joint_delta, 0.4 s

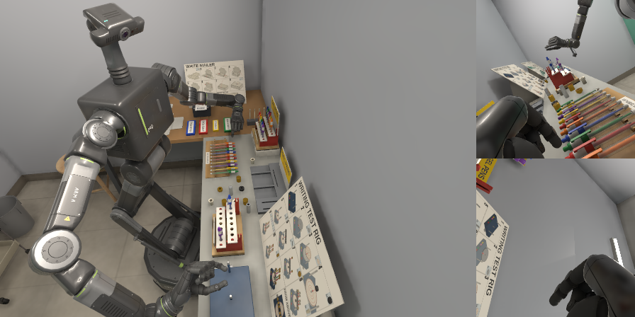R joints 36 71 -81 68 -137 -83 140, 457 -429 235, 96 21 16, -26 87 42, 9, tips 15 30 124, 16 64 125, 6 44 74, -10 41 66, -21 39 60. L joints -12 46 17 69 114 -101 -100, 241 415 67, -2 -55 -84, -28 81 -52, 9, tips 15 -30 124, 15 -64 126, 6 -44 74, -10 -40 66, -21 -39 60. Torso joints 384. Base. Camera 599 -689 928, -21 71 -67, 97 25 -4

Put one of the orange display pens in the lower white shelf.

R500500500500500500500501t500500500i499500500m500500500r500500500l500500500 L525469466457467514457501t500500500i499500500m500500500r500500500l500500500 B500500500
